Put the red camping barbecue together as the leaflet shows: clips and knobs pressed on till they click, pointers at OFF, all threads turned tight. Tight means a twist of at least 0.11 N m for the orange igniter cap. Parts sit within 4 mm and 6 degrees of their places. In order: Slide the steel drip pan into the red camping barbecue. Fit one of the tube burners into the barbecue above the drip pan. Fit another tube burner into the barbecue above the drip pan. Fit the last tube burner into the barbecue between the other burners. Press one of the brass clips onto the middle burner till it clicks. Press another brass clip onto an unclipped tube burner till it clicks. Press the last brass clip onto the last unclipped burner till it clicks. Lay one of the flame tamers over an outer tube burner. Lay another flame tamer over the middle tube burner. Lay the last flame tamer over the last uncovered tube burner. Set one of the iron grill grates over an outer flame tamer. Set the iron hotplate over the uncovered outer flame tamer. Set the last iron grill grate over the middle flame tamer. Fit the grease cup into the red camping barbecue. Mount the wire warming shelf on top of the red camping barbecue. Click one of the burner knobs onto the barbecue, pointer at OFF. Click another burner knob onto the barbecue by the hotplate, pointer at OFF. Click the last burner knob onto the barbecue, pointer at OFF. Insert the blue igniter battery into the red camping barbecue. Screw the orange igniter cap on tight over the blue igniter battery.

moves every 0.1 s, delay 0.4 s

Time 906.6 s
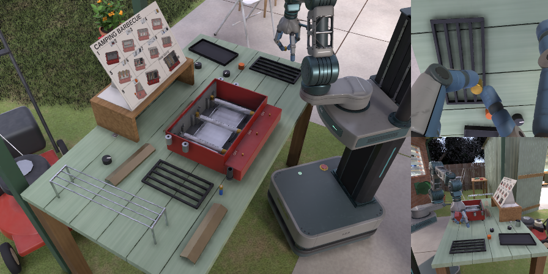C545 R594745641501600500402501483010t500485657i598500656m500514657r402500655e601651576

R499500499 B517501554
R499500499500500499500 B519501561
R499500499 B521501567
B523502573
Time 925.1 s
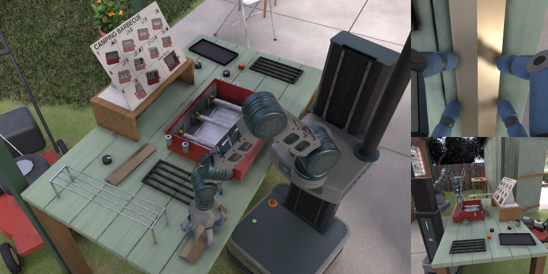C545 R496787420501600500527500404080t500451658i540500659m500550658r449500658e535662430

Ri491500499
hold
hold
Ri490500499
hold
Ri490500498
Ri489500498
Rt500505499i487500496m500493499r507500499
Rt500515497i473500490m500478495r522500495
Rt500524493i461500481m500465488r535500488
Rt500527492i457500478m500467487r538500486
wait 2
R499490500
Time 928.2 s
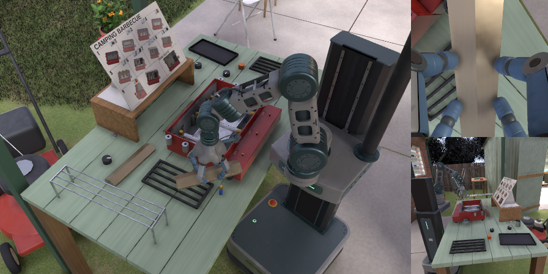C545 R500752461500600500448500414070t500451658i539500659m500540656r452500657e557645449

R497495543501519500500
R496497544500520500500
R496499546500520500500
R496500549500519500500e484508522
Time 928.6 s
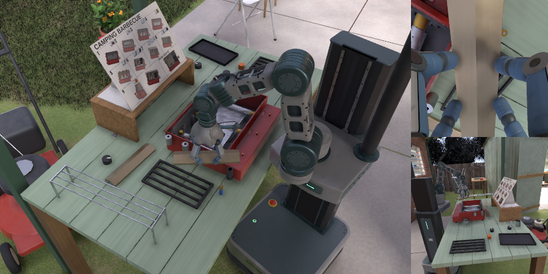C545 R498749478500600500426500432070t500451658i539500659m500540656r452500657e553645454

R497502548501518500500e484509525
R498504543501516500500
R498509528501510500500
R499513511500505501500
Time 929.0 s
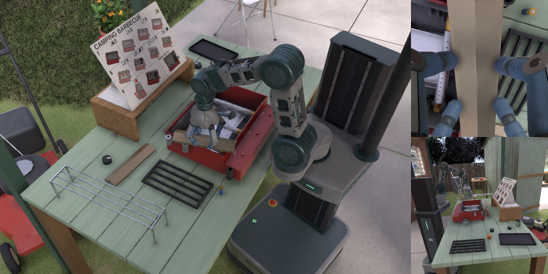C545 R496748498500600500410500457070t500451658i539500659m500540656r452500657e546647464

R501509500
R501503499
hold
hold
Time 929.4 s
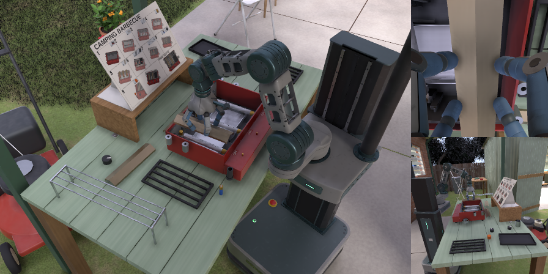C545 R495751513501600500403501475070t500451658i539500659m500540656r452500657e541649471

R499508499
R499517499500499499500
R500519499
R500516500
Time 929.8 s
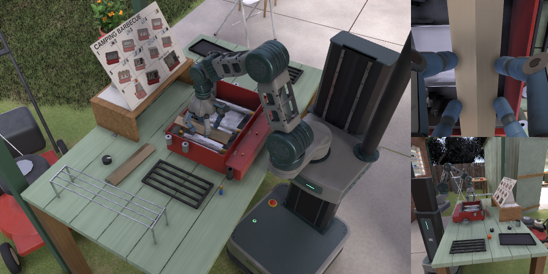C545 R495753513500600500403500476070t500451658i539500659m500540656r452500657e541649472

R500514500
R500515500
R500514500
R501512499
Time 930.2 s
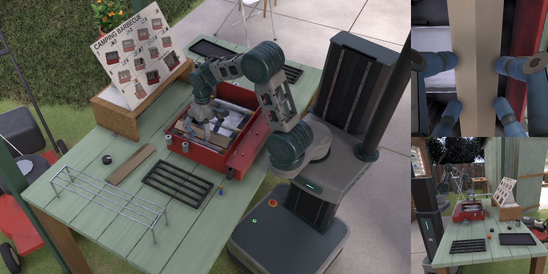C545 R495760513501600500403501475070t500451658i539500659m500540656r452500657e538652474

R500507499
hold
R500501500
hold
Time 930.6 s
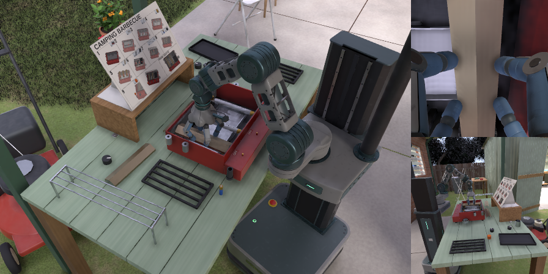C545 R495766512501600500403501475070t500451658i539500659m500540656r452500657e535654476

Rt500526492m500471488
Rt500520495i469500486m500480493r528500491
Rt500507499i493500496m500498499r510500498
Rt500498500i511500498m500511501r497500500
Rt500496500i514500498m500513501r495500500
Rt500495500i516500499m500514501r494500500
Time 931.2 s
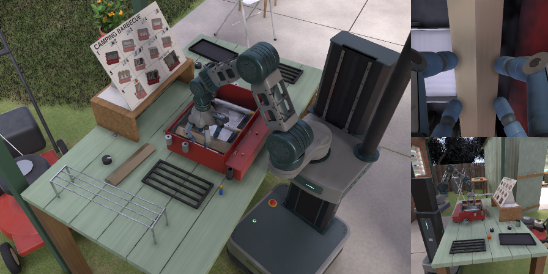C545 R495766513500600500403500475070t500451658i539500659m500540656r452500657e535654476

R500501500i509500500m500507501r494500500
Ri503500500m500502500
R500498500t500501500i499500500r499500500
R500486500t500501500m500499500r501500500
R499473500
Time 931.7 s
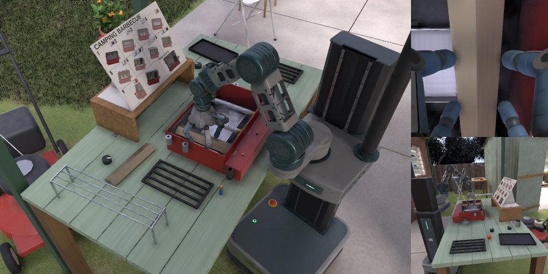C545 R495767512501600500403501475088t500447657i554500657m500554657r447500657e535654476

R496463501500496500500
R490459502499490500500t500497500i502500500m500503500r498500500
R478461502499483500500
R467466501500479500500
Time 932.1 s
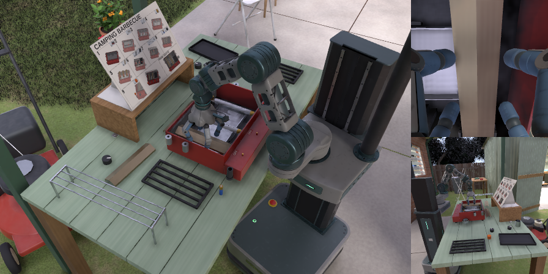C545 R495761512500600500403500475086t500448657i553500657m500553657r447500657e537652474

R460477499500477500500m500501500
R457487497500476500500i501500500
R456496496500476500500
R456501494500477500500
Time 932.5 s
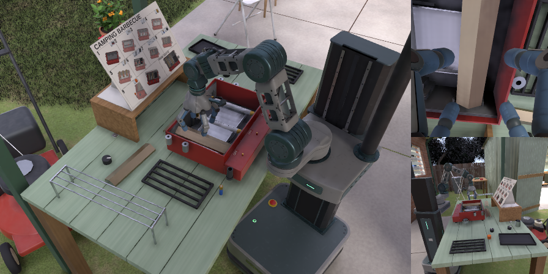C545 R486745513500600500411500454091t500445657i554500657m500555657r445500657e538650472

R457506493500477501500
R459509493500477501500
R459512492500476501500
R459514491500476501500
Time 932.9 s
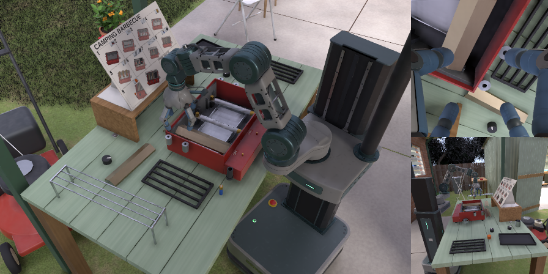C545 R468742511501600500432501427091t500445657i555500657m500555657r445500657e526654475

R459517491500477501500e470525505
R459518491500477501500
R457520489500477501500
R456521489500477501500
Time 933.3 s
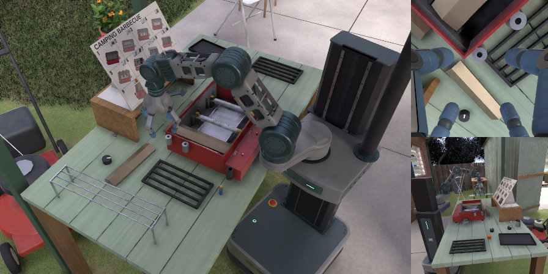C545 R448747506501600500465500406091t500445657i555500657m500555657r445500657e514661479

R455523488500478501500
R458523489500480501500
R472522493500487501500
R488519497499494501500
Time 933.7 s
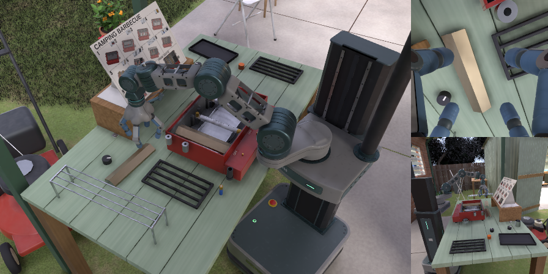C545 R433754502501600500495500400091t500445657i555500657m500555657r445500657e499674481

R497510499
R500503500500500501500
hold
hold
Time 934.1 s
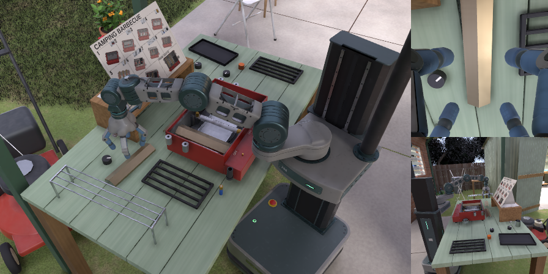C545 R421764498501600500515500401091t500445657i555500657m500555657r445500657e490687484

R500509501
R500520501
R500530501
R500534501
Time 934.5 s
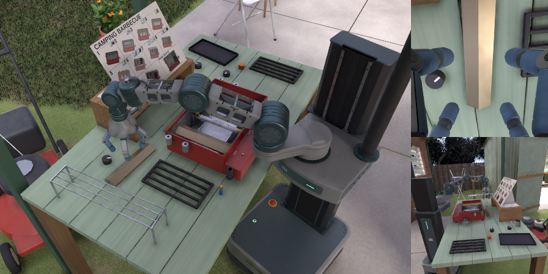C545 R421764498500600500515500401091t500445657i555500657m500555657r445500657e490687484

R501532501
R500528501
R500523500
R500518500
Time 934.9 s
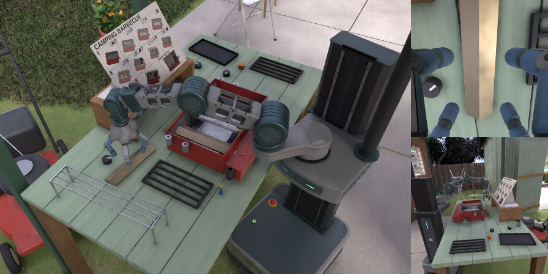C545 R421776499500600500515500401091t500445657i555500657m500555657r445500657e488691484

R500510500
hold
hold
Rt500505500i495500500m500495500r505500500
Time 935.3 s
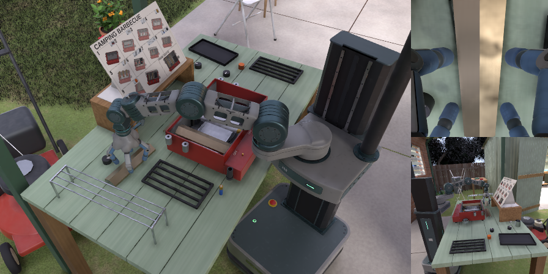C545 R421787499501600500515500401091t500445657i555500657m500555657r445500657e487697485

hold
Rt500505500m500495500
Rt500505500i495500500m500495500r505500500
Rt500505500i495500500m500495500r505500500
Rt500505500i495500500m500495500r505500500
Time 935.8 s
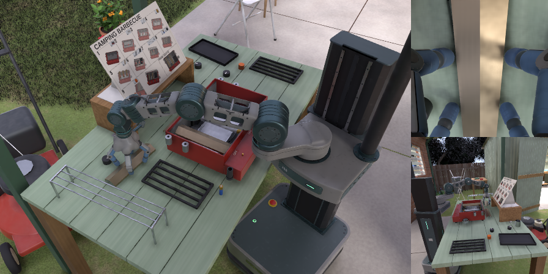C545 R421787499500600500515500401085t500448657i552500657m500552657r448500657e487697485

Rt500505500i495500500m500495500r505500500
Rt500505500i495500500m500495500r505500500
Rt500505500i495500500m500495500r505500500
Rt500505500i495500500m500495500r505500500
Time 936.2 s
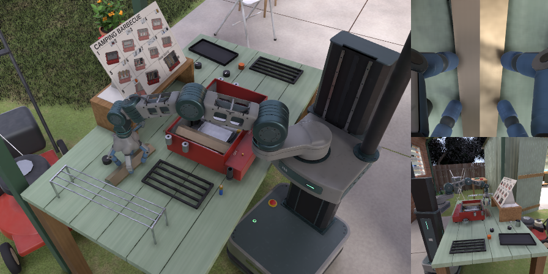C545 R421786499500600500515500401071t500456658i545500657m500546657r455500657e487697485

Rt500501500i499500500m500499500r505500500
Rt500505498i493500498m500493498r507500498
Rt500515495i478500493m500478493r521500493
Rt500524492i465500487m500465487r534500487
Rt500527490i461500484m500461484r538500484
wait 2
R500488500500501500500
R499474501500503500500
R496458506500508501500e504486501
R495450511500513500500
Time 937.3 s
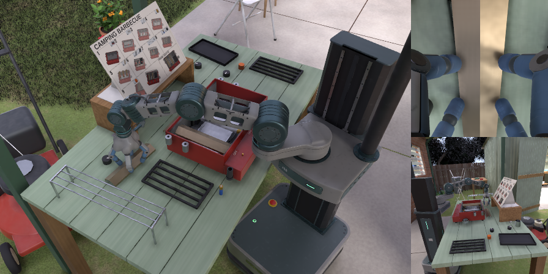C545 R421786499500600500515500401069t500457657i545500658m500545658r457500658e487697485

R499447515500516500500
R507448518500517500500
R518451519500518500500
R527457519500519500500
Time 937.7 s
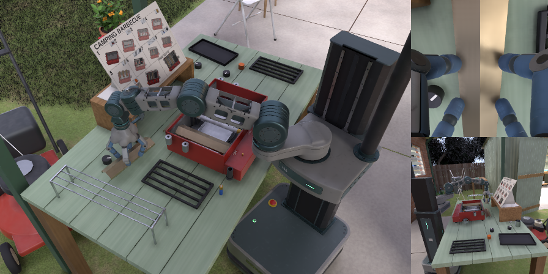C545 R419771501500600500504500400069t500457657i545500658m500545658r457500658e488692486

R535466519500519500500
R540473519500519499500e529471495
R544480518500519499500
R547486517500519499500
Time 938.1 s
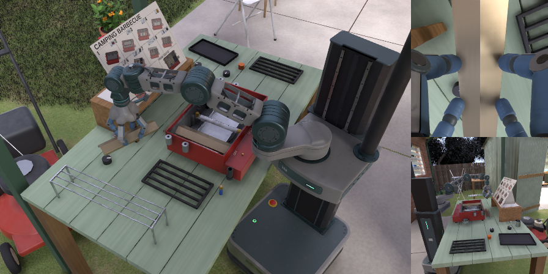C545 R425751509499600500478500403069t500457657i545500658m500545658r457500658e495679488

R549490518500519499500
R550494518500519499500
R551498518500519499500
R552500517500519499500
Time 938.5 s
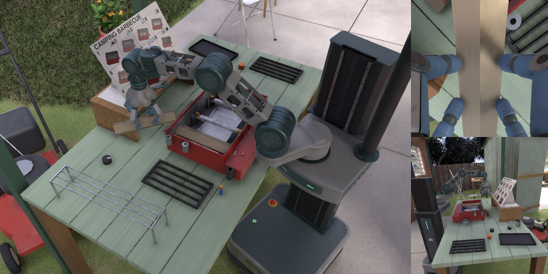C545 R444742517499600500451500413069t500457657i545500658m500545658r457500658e508666486

R552501517500519499500
R553503517500519500500
R553506518500518500500
R553507518500517499500
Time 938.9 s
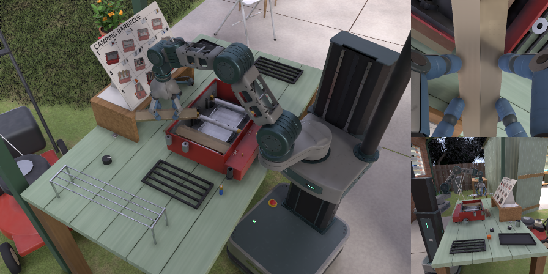C545 R465741526499600500428500430069t500457657i545500658m500545658r457500658e522658484

R552508517500516499500
R552509517500515499500
R551511517500514499500
R545512515500513499500
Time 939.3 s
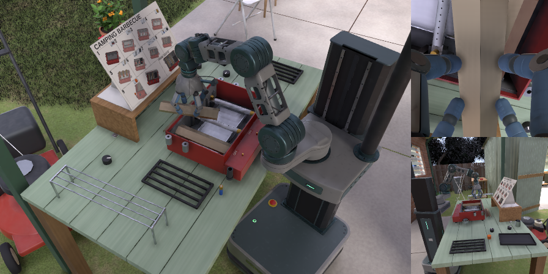C545 R487743534499600500412499452069t500457657i545500658m500545658r457500658e534653484

R529514510500509499500e508503505
R513515504e502506505
R503511501500501500500
R500504500
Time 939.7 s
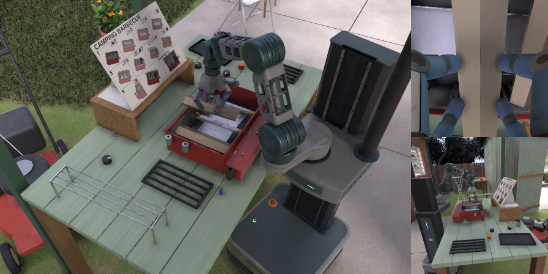C545 R508748541499600500404500471069t500457657i545500658m500545658r457500658e541650485

hold
hold
R499499500
hold
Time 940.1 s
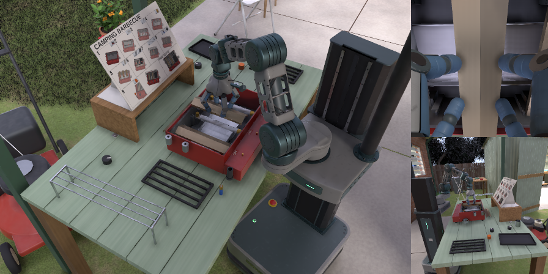C545 R512753542499600500403499475069t500457657i545500658m500545658r457500658e542652487

R499499500
hold
hold
hold
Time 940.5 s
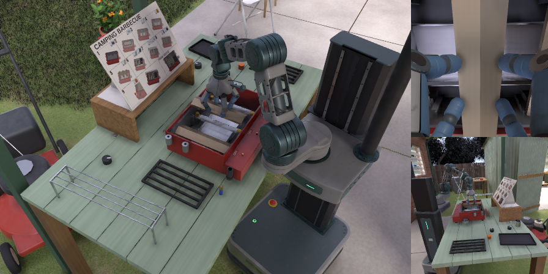C545 R511753542500600500403500475069t500457657i545500658m500545658r457500658e542652487

R500508500
R500516500
R500518500
R501516500500500499500
R501515500
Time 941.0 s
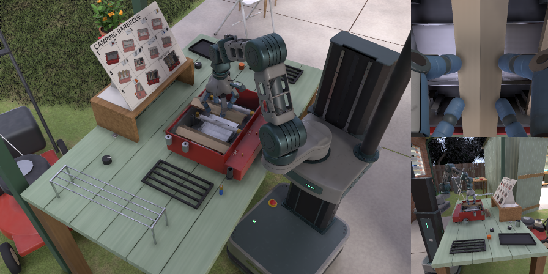C545 R511754542500600500403500475069t500457657i545500658m500545658r457500658e541652487

R500515500500500500500
R500513500
R500512500
R500507500
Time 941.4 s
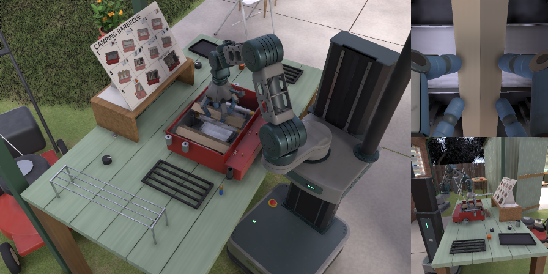C545 R511761542500600500403500475069t500457657i545500658m500545658r457500658e540655490

hold
hold
hold
hold
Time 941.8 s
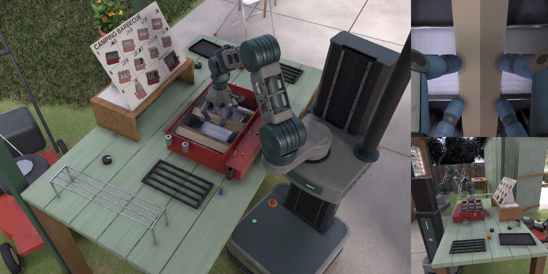C545 R511766542500600500403500475069t500457657i545500658m500545658r457500658e538656493

hold
hold
R501500500
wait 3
Rt500524492i465500486m500465486r534500486
Rt500512496i480500494m500480494r519500494
Rt500498499i499500499m500498499r500500499
Rt500493500i505500500m500505500r493500500
Rt500492501i506500500m500506500r492500500
Rt500493501i507500500m500507500r491500500
Rt500498500i504500500m500504500r496500500
Ri501500500m500501500r499500500
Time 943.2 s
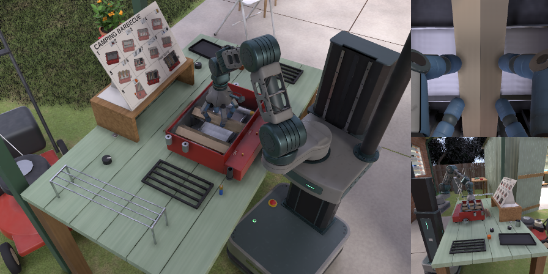C545 R512766542500600500403500475070t500456657i545500657m500545657r456500657e539656493

R500493500
R500480500
R498467500500496500500
R495458501500490500500
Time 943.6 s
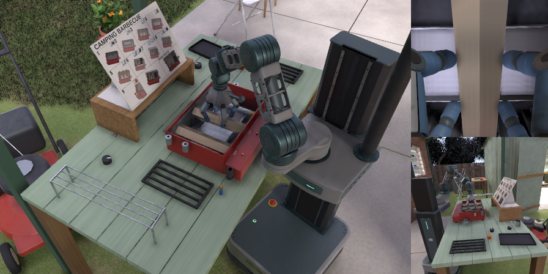C545 R512766542500600500403500475083t500449658i551500657m500551657r449500657e539656493

R489457505500482500500t500488500i512500500m500512500r488500500
R481460511499474500500t500476500i524500500m500524500r476500500
R474469516499468500500t500474500i526500500m500526500r474500500
R470480521500467500500t500483500r482500500
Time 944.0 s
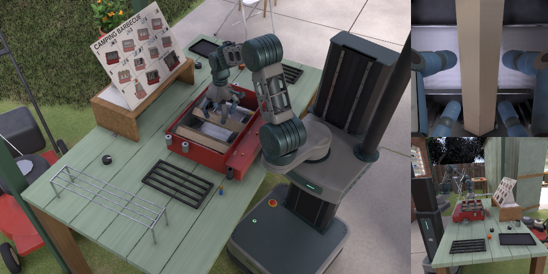C545 R511756542500600500404500471082t500450657i551500657m500551657r449500657e541652488

R469491523500467500500
R469499525500467500500
R469505525500467500500
R469510524500468501500
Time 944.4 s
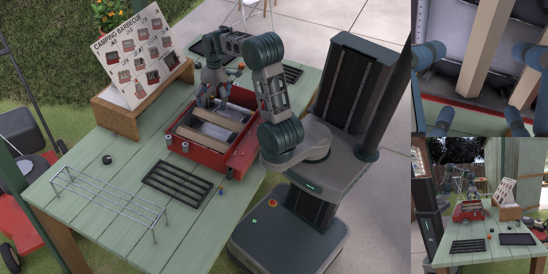C545 R502741547500600500423500437128t500426658i573500658m500572658r427500658e537652490

R468514523500468501500
R467517524501468501500e477525526
R465520523501468501500e477526525
R464523521501469501500
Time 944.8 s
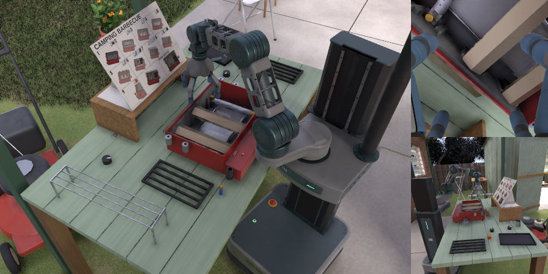C545 R489741557501600499462500408137t500422658i578500658m500578658r423500658e527658502

R471523518501476501500
R484521509500487501500
R494515502500495501500
R499507500
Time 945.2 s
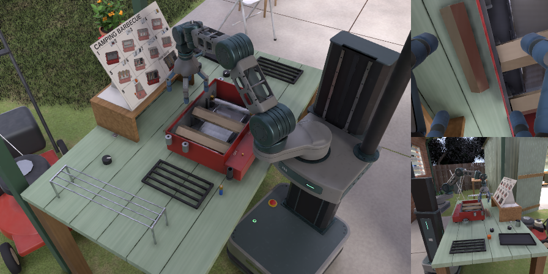C545 R474748566501600500508500400137t500422658i578500658m500578658r422500658e517669513

hold
hold
hold
R500513500501501500500
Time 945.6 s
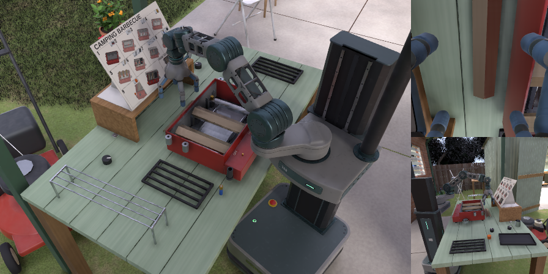C545 R468756570500600499526499404137t500422658i578500658m500578658r422500658e514673517

R499528500
R499541500500501500500
R498547500500502500500
R499545500
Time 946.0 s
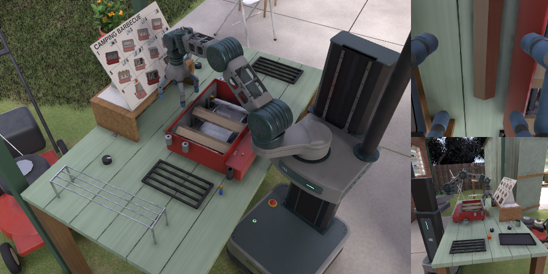C545 R468757570500600500526500403137t500422658i578500658m500578658r422500658e513674517

R499538500
R500530500
R500523500
R500513500
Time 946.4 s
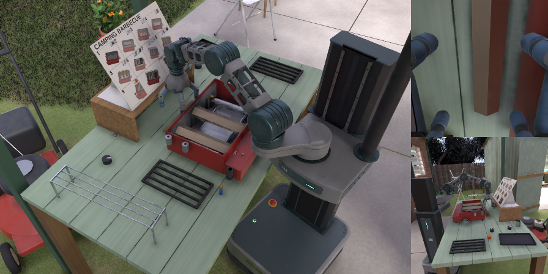C545 R467774570500600500524500403137t500422658i578500658m500578658r422500658e510682520

hold
hold
Rt500504500i495500500m500495500r504500500
R500500500
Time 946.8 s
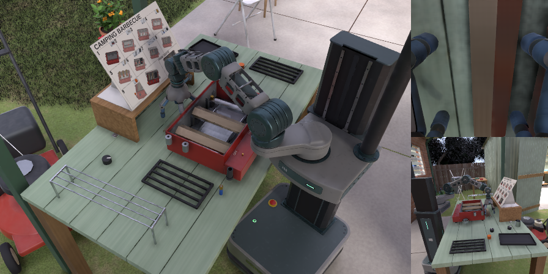C545 R467786570500600500524500403137t500422658i578500658m500578658r422500658e509687522

Rt500504500i495500500r504500500
Rt500503500i495500500m500495500r504500500
Rt500511501i483500501m500483501r517500501
Rt500519500i471500499m500470499r529500499
Rt500517500m500473499
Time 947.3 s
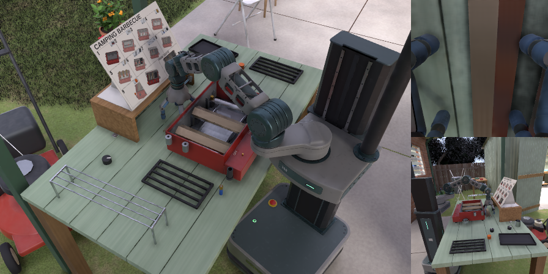C545 R467787570500600500524500403130t500426658i574500657m500574657r426500658e509687522

R500500500t500519498i473500496m500472496r527500496
Rt500497500i510500500m500510500r490500500
Rt500493500i519500501m500518501
Rt500496500i515500501m500515501r488500501
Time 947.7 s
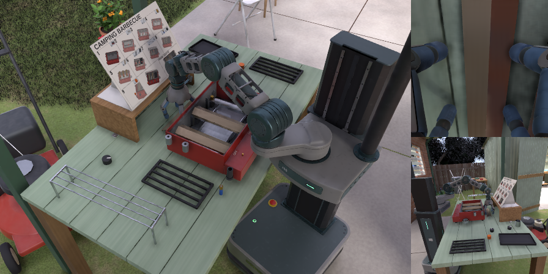C545 R467787570500600500524500403086t500444658i549500657m500549657r452500657e509687522

R500500500i503500500m500503500r497500500
Rt500505500i493500500m500494500r504500500
Rt500505500i495500500m500490500r505500500
Rt500505500i495500500m500495500r505500500
